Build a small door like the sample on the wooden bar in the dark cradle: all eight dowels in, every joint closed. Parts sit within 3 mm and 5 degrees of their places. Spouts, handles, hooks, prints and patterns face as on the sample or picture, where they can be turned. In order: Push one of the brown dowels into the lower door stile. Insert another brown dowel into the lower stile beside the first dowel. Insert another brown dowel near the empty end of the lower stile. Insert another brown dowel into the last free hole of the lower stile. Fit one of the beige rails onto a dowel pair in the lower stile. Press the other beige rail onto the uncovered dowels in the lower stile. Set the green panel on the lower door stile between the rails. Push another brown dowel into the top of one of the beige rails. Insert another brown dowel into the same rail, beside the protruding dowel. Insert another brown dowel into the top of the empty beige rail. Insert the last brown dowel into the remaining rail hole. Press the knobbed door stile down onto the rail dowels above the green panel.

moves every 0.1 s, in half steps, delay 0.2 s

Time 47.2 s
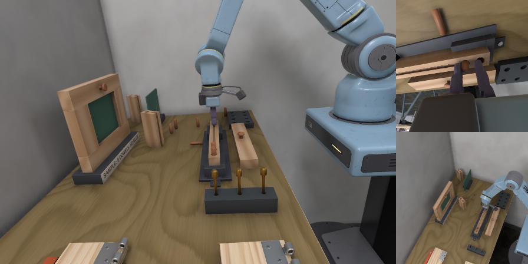C521 R508567438499600500507500600021e552447433

R495464504
R488474525
R480488548
R471502571
R464508588500502500500
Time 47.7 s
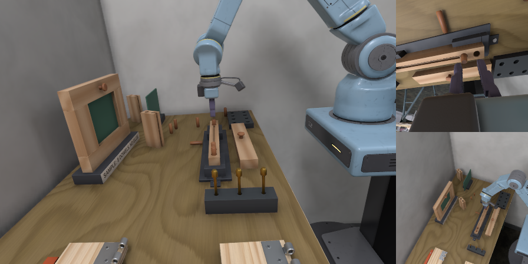C521 R508560438499600500507500600026e556443433

R461514593
R463516589
R469518579
R474520561
R484518537
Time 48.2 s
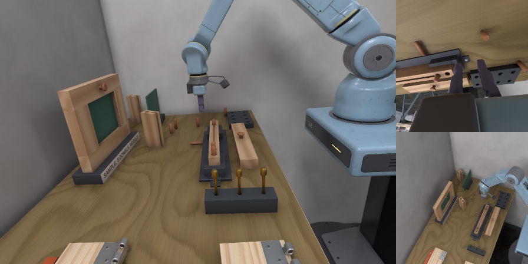C521 R499562459499600500507500600026e551451446

R492514518
R499508506
hold
hold
hold
